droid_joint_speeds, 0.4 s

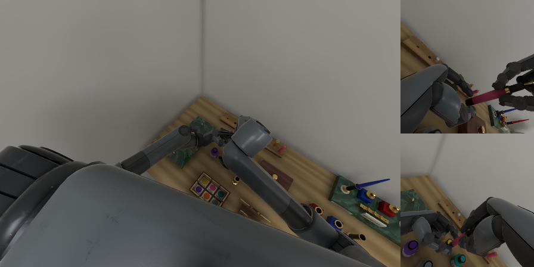R joints 14 23 -57 126 -10 -94 64, 435 -15 210, 3 1 -100, 100 -1 3, 6, tips 17 35 123, 24 57 125, 6 58 124, -14 43 57. L joints -5 27 -28 103 100 -35 19, 439 -11 137, -17 -98 -1, -95 17 28, 8, tips 16 -30 123, 25 -64 124, 6 -44 66, -13 -41 59. Torso joints 792. Base. Head 20 60. Camera 113 24 730, 47 17 -87, 34 -94 0

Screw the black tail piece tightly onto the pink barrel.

[0.23, 0.77, 0.31, 0.21, 1.68, 1.09, -1.72, 1.00, -0.001, 0.009, -0.004, 0.000, -0.004, -0.003, 0.000, -0.003, -0.002, 0.000, 0.000, 0.000, 0.00, 0.00, 0.01, 0.00, 0.01, -0.01, 0.00, 0.87, 0.000, 0.000, 0.000, -0.002, -0.003, 0.000, 0.000, -0.001, 0.013, 0.000, 0.002, 0.009, -0.001, 0.000, 0.000, 0.000, 0.00, 0.00]
